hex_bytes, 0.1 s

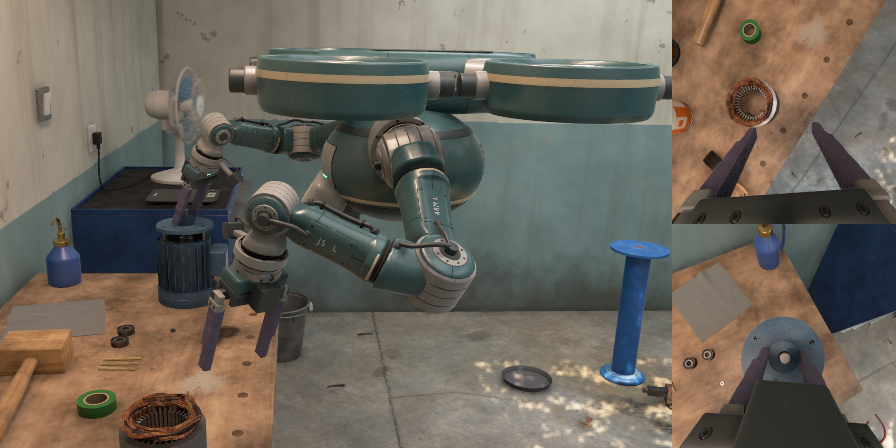R -335 414 1549, -38 90 21, 47 -1 88, 43. L -131 433 892, -25 95 17, 76 8 64, 80. Camera 612, 1 26 96, 100 -2 0

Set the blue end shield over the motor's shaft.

7EB801826800800800946800800800800800800000
